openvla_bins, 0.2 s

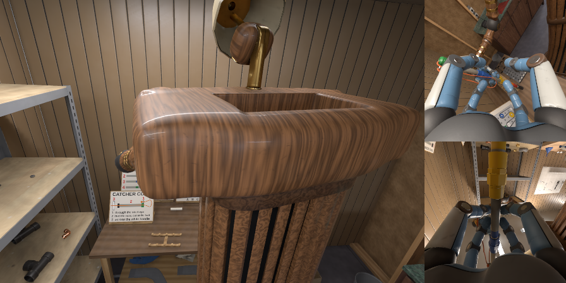R 138 154 1336, -93 10 -35, 30 -35 -89, 27, tips 0 -24 178, 24 2 178, 2 23 178, -22 -3 178. L -2 -3 1194, 81 59 -7, -32 33 -89, 64, tips 0 42 179, 42 0 179, 0 -42 178, -42 0 179. Base. Camera 1127, 5 -92 -39

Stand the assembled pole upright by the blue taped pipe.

127 128 128 128 128 128 15 128 128 128 128 128 128 128 128 128 128 128 128 132 109 119 147 145 151 84 128 128 128 128 128 128 128 128 128 128 128 128 128 128 128
